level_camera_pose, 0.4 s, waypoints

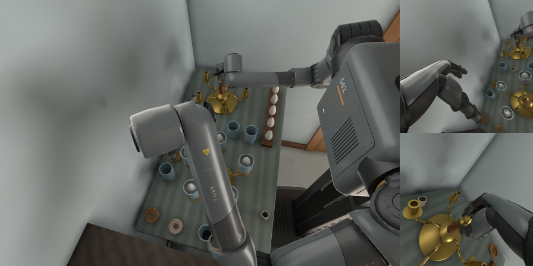R 41 841 805, 0 100 0, -22 0 98, 18, tips 16 30 123, 25 66 124, 6 63 123, -13 42 57. L -141 494 284, 0 100 1, 55 1 -83, 96, tips 17 13 122, 29 -106 123, 6 -107 125, -13 -40 67. Base. Camera 1018, -7 86 51, 100 8 0
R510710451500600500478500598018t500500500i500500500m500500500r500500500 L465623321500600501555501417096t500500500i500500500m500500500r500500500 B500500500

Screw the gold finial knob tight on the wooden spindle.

R510710451501600501505499600003t502514496i499491498m500496499
